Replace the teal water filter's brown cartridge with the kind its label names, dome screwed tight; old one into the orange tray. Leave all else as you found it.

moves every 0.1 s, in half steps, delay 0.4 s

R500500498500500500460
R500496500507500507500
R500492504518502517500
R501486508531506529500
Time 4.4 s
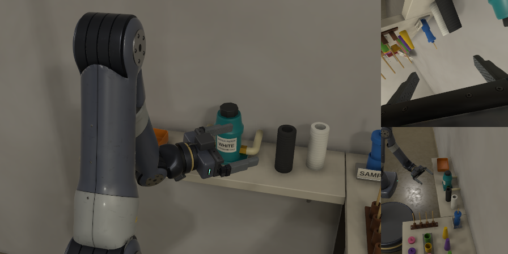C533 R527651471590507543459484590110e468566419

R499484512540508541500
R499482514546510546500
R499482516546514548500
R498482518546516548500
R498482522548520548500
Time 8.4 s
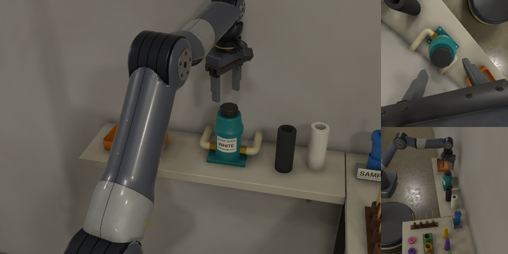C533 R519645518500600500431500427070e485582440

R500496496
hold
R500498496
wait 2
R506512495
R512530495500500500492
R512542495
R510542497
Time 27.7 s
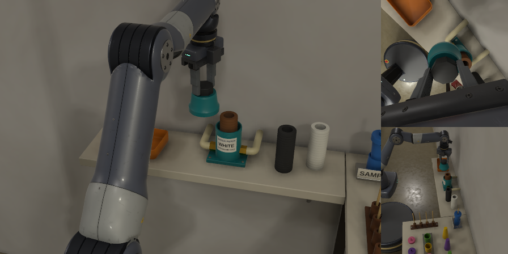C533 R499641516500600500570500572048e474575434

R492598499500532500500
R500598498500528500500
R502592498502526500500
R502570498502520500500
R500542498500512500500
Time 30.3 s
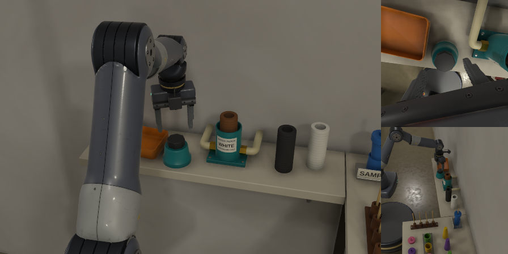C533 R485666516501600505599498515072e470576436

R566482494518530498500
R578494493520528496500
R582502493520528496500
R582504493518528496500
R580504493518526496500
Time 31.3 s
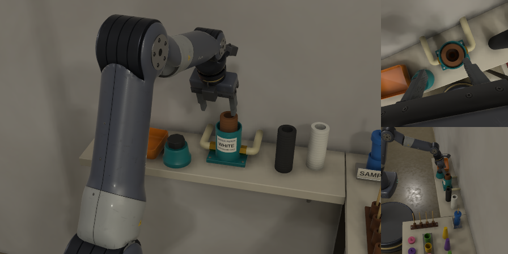C533 R518655514514593534592500460072e477569422

hold
R502512504500500500492
R505526510
R507536511
R507538511
R507534511
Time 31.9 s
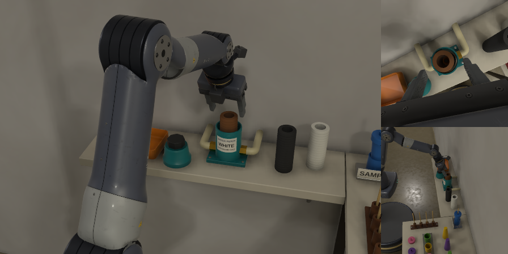C533 R521656514516592535591500458072e478569423

R505526510
R502514504
hold
hold
R500498498500500500474
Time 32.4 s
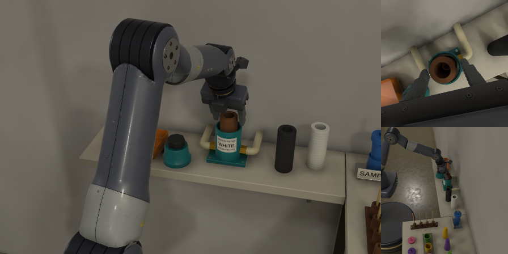C533 R522665518516592535591500458064e480573428

hold
hold
hold
hold
hold
hold
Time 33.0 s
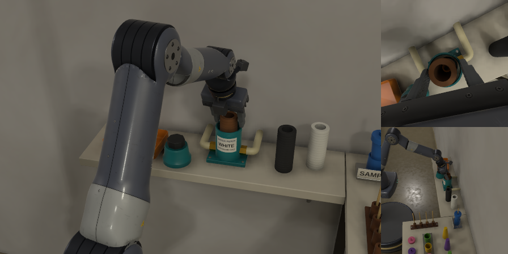C533 R522666518516592534591500458051e480573429

hold
R502474498
R500444496
R500414496
R498396498
R492390501
R476398502502496500500
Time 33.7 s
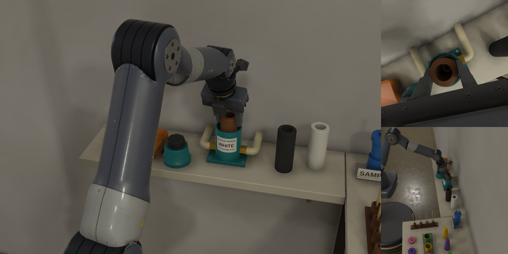C533 R522663518516593534591500458047e480572427

R443430511502488500500
R410466522500482500500
R396498527500480500500
R392508528500478502500
R390514526500476502500
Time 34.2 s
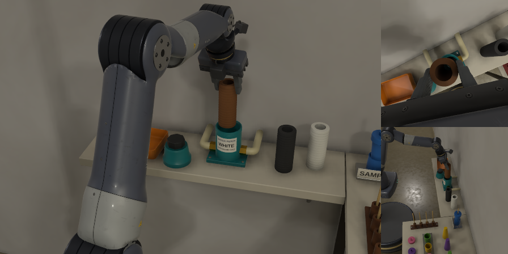C533 R518636519516592536592500460047e475568421

R390514526500478500500
R390514528500478500500
R390514528500478500500
R392518526502478502500
R398526523502478502500
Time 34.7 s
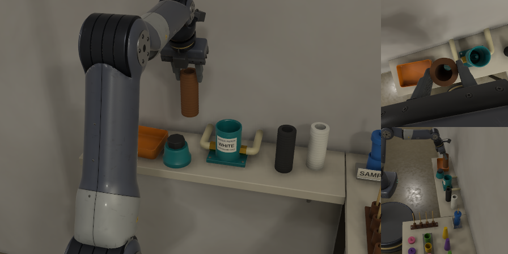C533 R490637526508592537598500479047e467568422

R413550520500482502500
R437568516500486500500
R466568507
R488552501
R500528498
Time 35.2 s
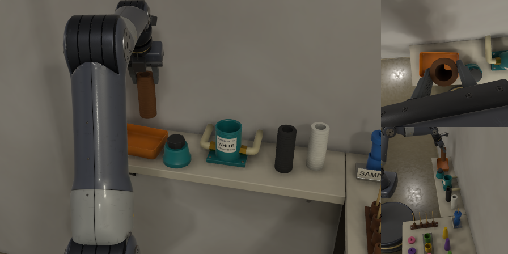C533 R461643534500592538600500499047e459570429

hold
hold
hold
hold
hold
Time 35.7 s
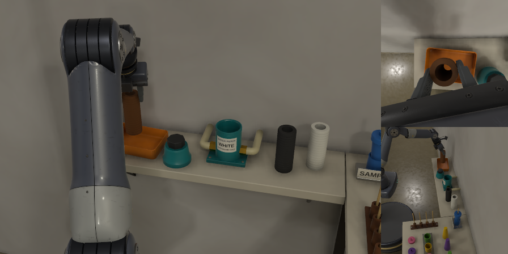C533 R454657535499592538600500503047e458573433

R504496498
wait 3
R502518498
R502536498
R502544498
R500536498
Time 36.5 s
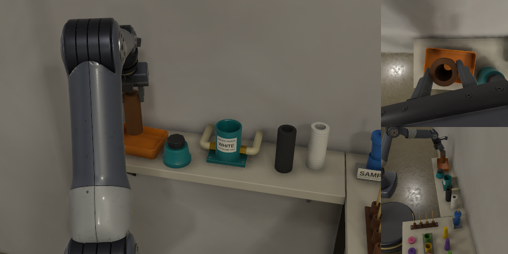C533 R454657535499592538600500503047e458573433

R500528498
R500522496
R502510496
hold
hold
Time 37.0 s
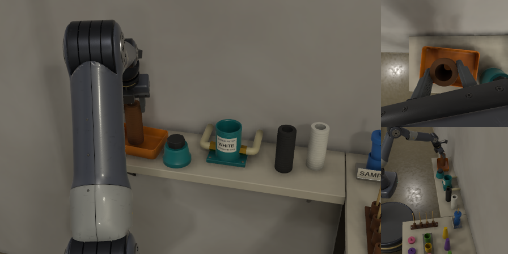C533 R454667535499592538600500503047e458575436

R502502498500500500517
hold
hold
hold
hold
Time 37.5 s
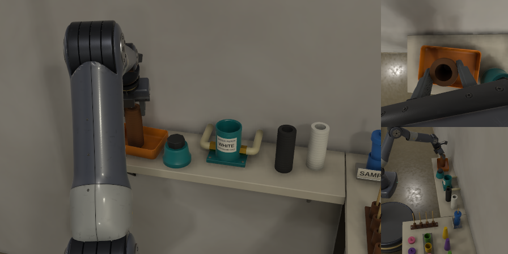C533 R454668535499592539600500503047e458575437

hold
R501476488
R504452478500500500506
R515428467500502500500
R532424459500506500500
R563444460500512500500
R591474468500518500500
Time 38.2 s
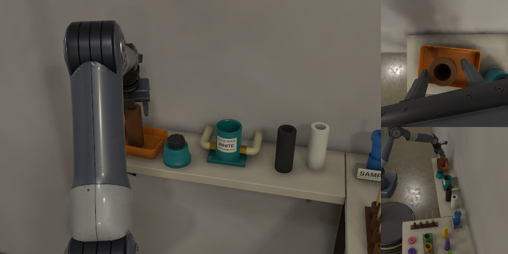C533 R454666534499592539600500503064e458573433

R608494472500520500500
R610500476500520500500
R610502476500520500500
R610502476500522500500
R608502476502522498500
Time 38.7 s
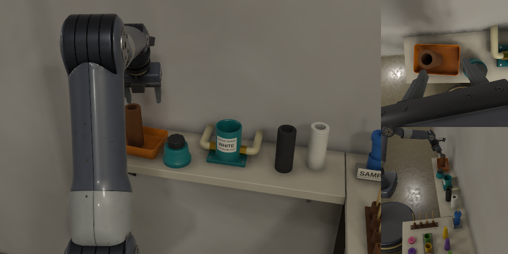C533 R467653526502592539600500495070e462568424

R608502476502520498500
R610502474500520500500
R608500474500520500500
R608502474500522498500
R606500476500522498500
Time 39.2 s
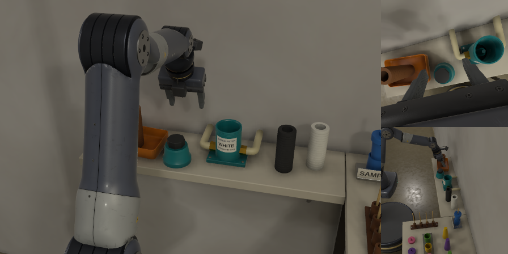C533 R496653520509592538597500476070e470567421

R606502476500520500500
R608500476502520500500
R608502474502522498500
R606500474500522498500
R606500476500520498500
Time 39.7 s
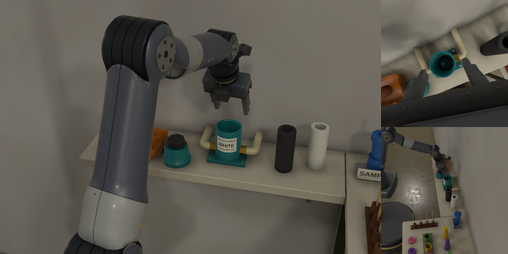C533 R526654514517592535590500457070e479570422

R606502476502520498500
R606502474502520500500
R600502475500520500500
R573510481500514498500
R541516490500508498500
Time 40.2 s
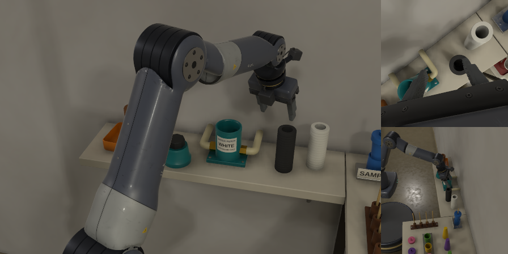C533 R558655507524592532580500439070e494577425

R516510495
R504502498
hold
hold
hold
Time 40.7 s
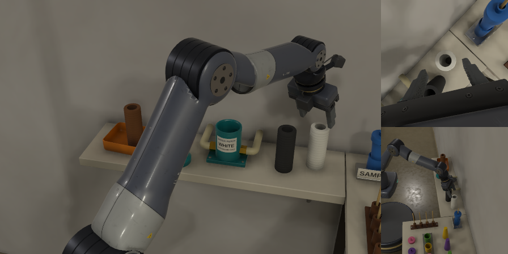C533 R578658503528592528571500430070e503583428

hold
R496500498
R494500499
R496498498
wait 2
R504512502502500500494
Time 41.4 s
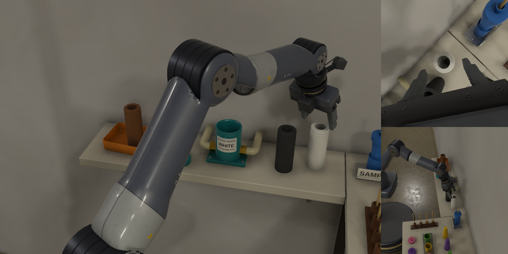C533 R578658503528592528571500430070e503583428

R509526505
R511536507
R511538507
R511536507
R509530505
R504514502
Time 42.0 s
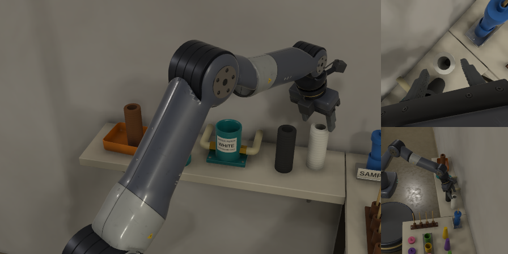C533 R579662504528591529571500430064e505585429

R500502500
hold
R498498498500500500474
hold
hold
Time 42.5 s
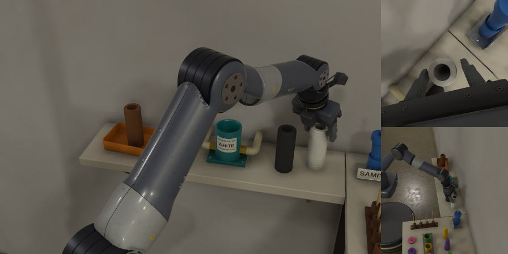C533 R581669506528591529571500430064e507588431

hold
hold
hold
hold
hold
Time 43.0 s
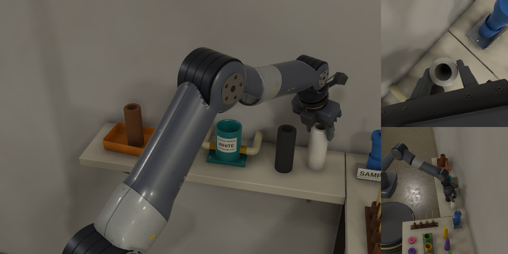C533 R581669506528591529571500430048e507588432

R500476498
R500450498
R498422498
R498402498
R498392498
R498392498
R490396499500498500500
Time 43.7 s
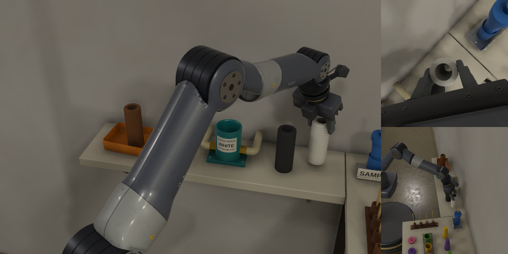C533 R581660506528591529571500429047e506586430

R474402502500496500500
R441438511500490500500
R413476518500486500500
R395496519500484500500
R395506519500482500500
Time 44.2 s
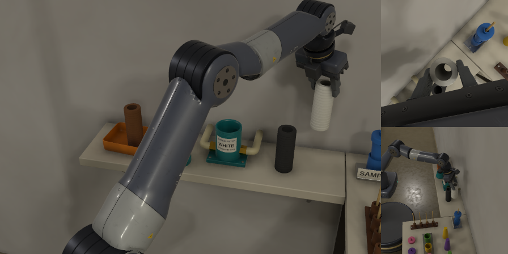C533 R579632506528591529572500431047e503583428

R397508519500482500500
R397508519500482500500
R397510521500482500500
R397510521500482502500
R401516519500484502500
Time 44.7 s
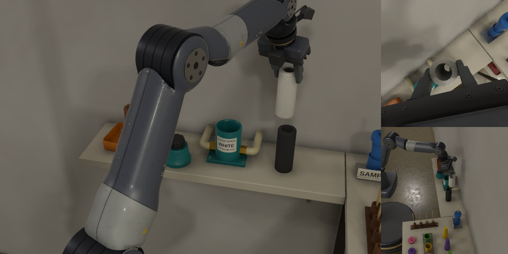C533 R552630512524591533582500442047e488573423

R411522516500486500500
R441532509500490500500
R474536502
R496522500
R500506498
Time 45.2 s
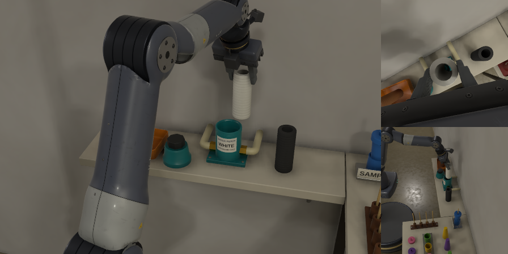C533 R525635517518591536590500456047e477568420

hold
hold
R502498498
hold
R502498498
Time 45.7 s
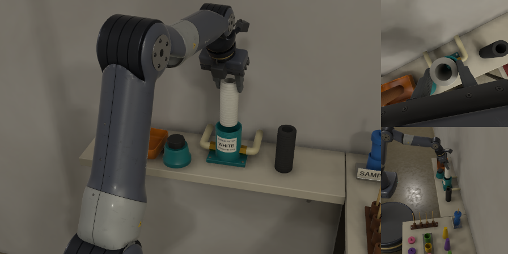C533 R522640518517591537590500457047e477568421

R504498498
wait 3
R498522498
R498546498
R498560500
R498566498
